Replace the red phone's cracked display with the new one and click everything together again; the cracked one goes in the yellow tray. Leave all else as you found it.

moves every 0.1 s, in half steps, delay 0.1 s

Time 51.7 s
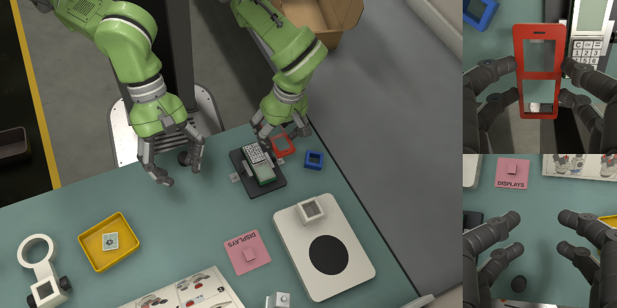C560 R482651329528583452414500449036t518474647i518526647m482526647r482474647e414619415 L531674363501600500408501461040t518527646i518471646m482471646r482527646e507627436

L459510447
L473520467
L486520486
L497514497
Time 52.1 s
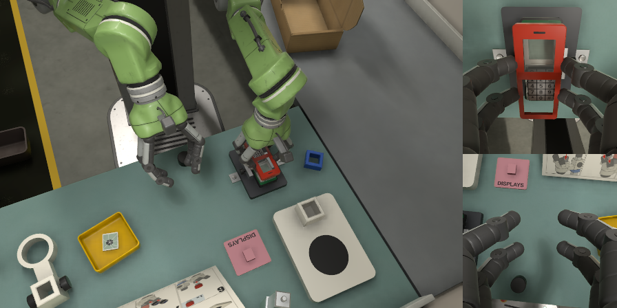C560 R482651329528583452414500449036t518474647i518526647m482526647r482474647e414619415 L524677352501600501408501461040t518527646i518471646m482471646r482527646e506625427

L499510503
hold
hold
hold
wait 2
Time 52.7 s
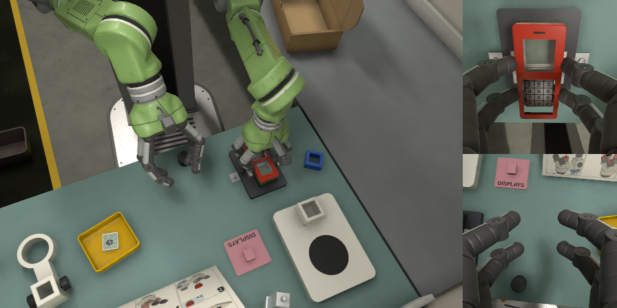C560 R482651329529583452414500449036t518474647i518526647m482526647r482474647e414619415 L523679352500600500408500461040t518527646i518471646m482471646r482527646e506626427

L501500502
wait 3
L498500501500498500500
Le502510493
L500504500
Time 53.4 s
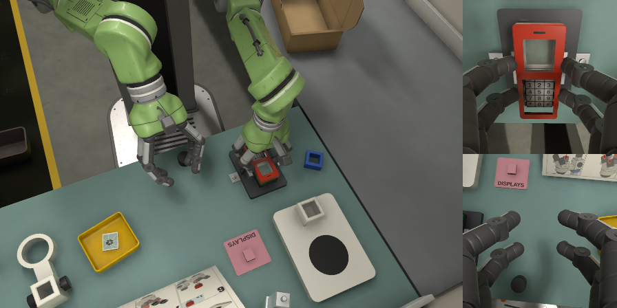C560 R482651329529583452414500449036t518474647i518526647m482526647r482474647e414619415 L523679352500600500408500460040t518527646i518471646m482471646r482527646e506626427

L500506500
L499506503
L499506503
L498508501
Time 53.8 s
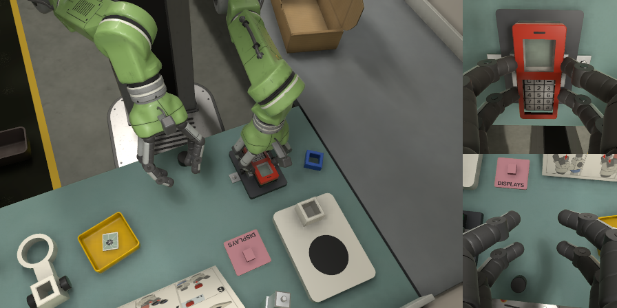C560 R482651329529583452414500449036t518474647i518526647m482526647r482474647e414619415 L523681352500600500408500460040t518527646i518471646m482471646r482527646e506627426

L500508500
L500508500
L499510503
L499518503
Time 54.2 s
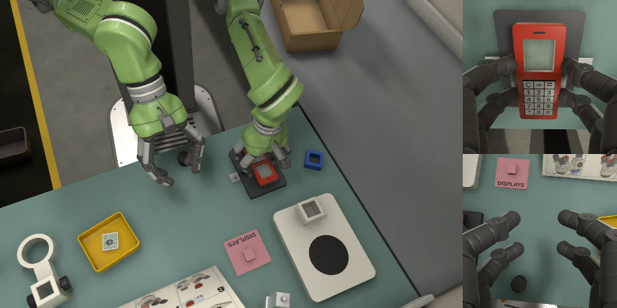C560 R482651329529583452414500449036t518474647i518526647m482526647r482474647e414619415 L524683352500600500408500460040t518526646i518471646m482471646r482527646e506628426

L499526504
L499530504
L499536504
L499540504
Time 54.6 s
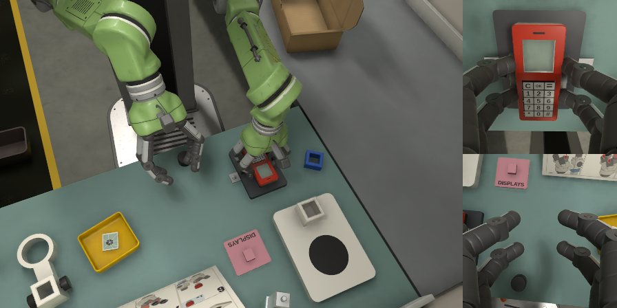C560 R481651330529583452414500449036t518474647i518526647m482526647r482474647e414619415 L523683352501600499408500460039t518526646i518471646m482471646r482527645e506628427

L499540504
L499532504
L499522504
L501512504
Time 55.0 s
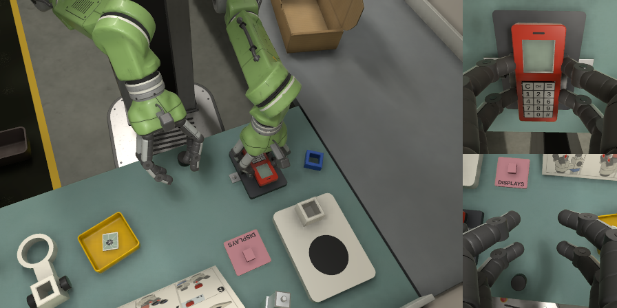C560 R481651330529583452414500449036t518474647i518526647m482526647r482474647e414619415 L523683352501600498408501460039t518526646i518471646m482471645r482526645e506628427

L501502502
L499496503
L499490503
Le502502495
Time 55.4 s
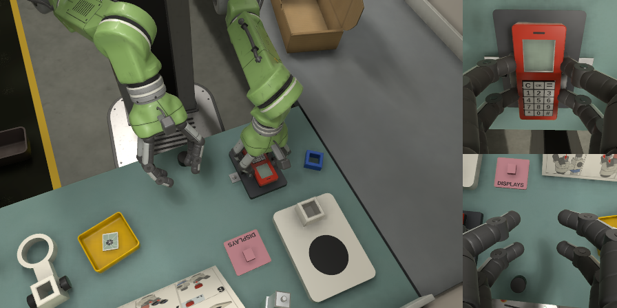C560 R482652329529583452414500449036t518474647i518526647m482526647r482474647e414620414 L523683352501600500408501460040t518526646i518471646m482471646r482527645e506628427

L499490503
hold
hold
Lt500481494i500527491m500528491r500473491
Lt500493498i500510498m500510498r500491498
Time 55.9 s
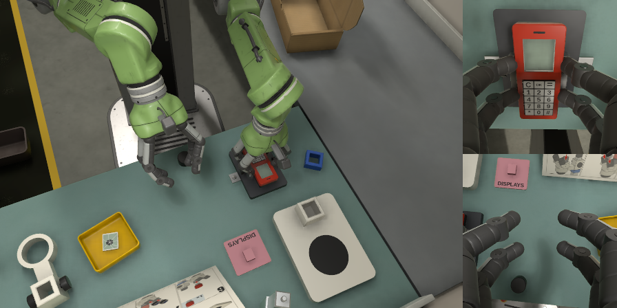C560 R482651329528583452414500449036t518474647i518526647m482526647r482474647e414619415 L523683352500600500408500460040t518526646i518471646m482471646r482527646e506628427

Lt500501500i500499500m500499500r500501500
Lt500501500i500499500m500499500
Lt500501500i500498500m500498500r500501500
Lt500502500i500498500m500498500r500501500
Lt500506500i500495500m500495500r500505500
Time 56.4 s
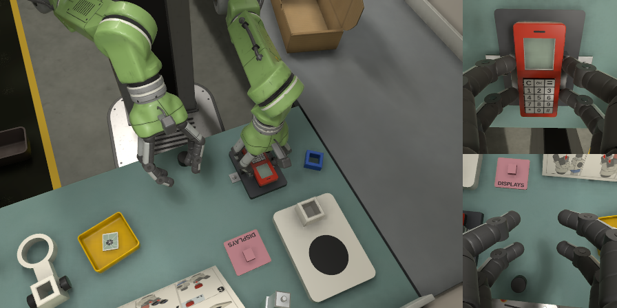C560 R482651329529583452414500449036t518474647i518526647m482526647r482474647e414619415 L523682352500600500408500460044t518529647i518469647m482469646r482529646e506628427

Lt500507500i500495500m500494500r500507500
Lt500506500m500496500
hold
L499496503m500499500
